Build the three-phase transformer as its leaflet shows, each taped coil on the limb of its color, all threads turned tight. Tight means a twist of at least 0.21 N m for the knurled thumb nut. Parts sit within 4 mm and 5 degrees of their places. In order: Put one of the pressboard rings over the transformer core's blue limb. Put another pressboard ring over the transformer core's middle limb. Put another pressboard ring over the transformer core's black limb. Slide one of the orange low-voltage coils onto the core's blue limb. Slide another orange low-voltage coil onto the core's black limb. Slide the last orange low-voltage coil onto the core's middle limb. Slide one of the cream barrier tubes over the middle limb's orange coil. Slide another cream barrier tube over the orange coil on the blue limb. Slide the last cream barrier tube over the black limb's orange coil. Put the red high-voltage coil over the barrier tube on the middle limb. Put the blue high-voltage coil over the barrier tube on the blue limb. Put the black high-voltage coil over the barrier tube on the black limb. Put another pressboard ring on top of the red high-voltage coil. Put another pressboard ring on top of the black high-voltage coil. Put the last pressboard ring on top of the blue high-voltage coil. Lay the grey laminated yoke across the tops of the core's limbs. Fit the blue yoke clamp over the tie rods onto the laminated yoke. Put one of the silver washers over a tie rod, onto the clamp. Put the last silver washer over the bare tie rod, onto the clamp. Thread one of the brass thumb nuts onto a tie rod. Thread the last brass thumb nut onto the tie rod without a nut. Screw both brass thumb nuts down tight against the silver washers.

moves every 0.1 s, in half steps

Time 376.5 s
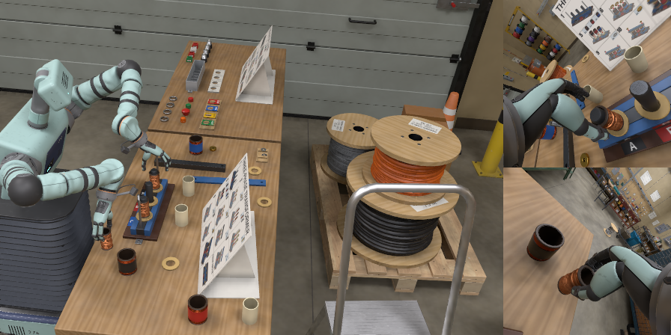C535 R401791565500600500473500404032t513515604i518560605m504559605e358727537 L430779643500600501401500489069t513502605i518420606m504420606e395717712

R516462545500474500500 L520466510500526500500
R521456552500470500500 L522472509500530500500
R522452556500466500500 L524478508500532500500
R523450558502464499500 L525478510497534499500
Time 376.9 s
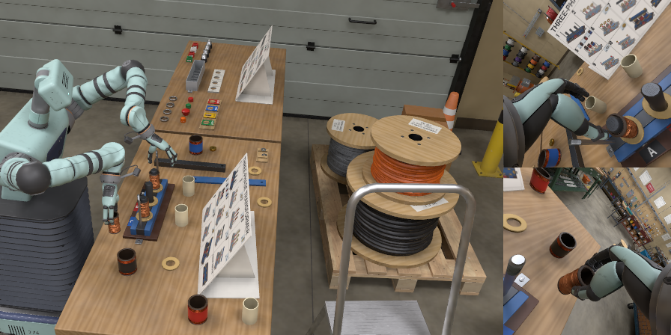C535 R405783575499600499493499400032t514515604i518560605m504559605e362721543 L435774645500600501400499509069t513502605i518420606m504420606e397720720

R523450558502466499500t500514498 L525480510497534499500
R523452558500466500500 L525484510500534500500
R523452558499464498500 L525492510500534500500
R523454558499464498500t501515497i499490498 L527502511499534498500
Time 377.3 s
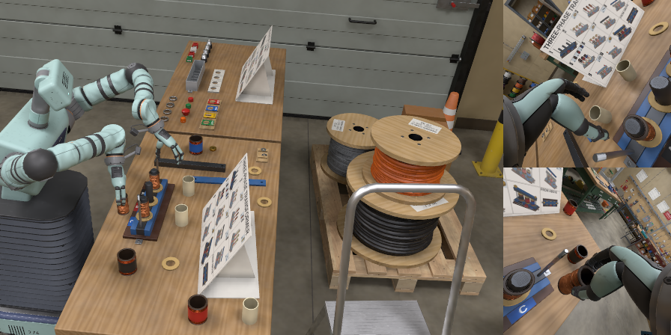C535 R411772589500600499524499403032t513515605i518560605m504559605e365715550 L442772647500600501408500538069t513502605i518420606m504420606e399727727

R523456558502466499500 L527512510499534498500
R522462556502466499500 L525522510498534501500
R522472556500464500500 L525528510498534501500
R522480556500464500500 L524530508500534500500
